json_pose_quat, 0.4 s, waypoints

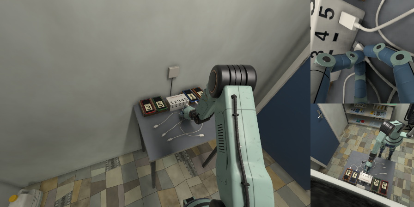R 570 -227 18, 75 -11 -65, -64 10 -76, 6, tips 0 -5 143, 13 3 146, -14 3 146. Base. Camera 50 184 713, 68 -23 -70, -32 -95 0
{"arm": {"position": [0.570, -0.227, 0.018], "rotation": [0.275, -0.593, 0.689, -0.314], "gripper": 0.006, "thumb": [0.000, -0.005, 0.143], "index": [0.013, 0.003, 0.146], "middle": [-0.014, 0.003, 0.146]}, "base": [0.000, 0.000, 0.000]}

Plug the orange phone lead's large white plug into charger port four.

{"arm": {"position": [0.569, -0.229, 0.044], "rotation": [0.286, -0.609, 0.671, -0.312], "gripper": 0.000, "index": [0.002, 0.001, 0.141], "middle": [-0.002, 0.001, 0.140]}}
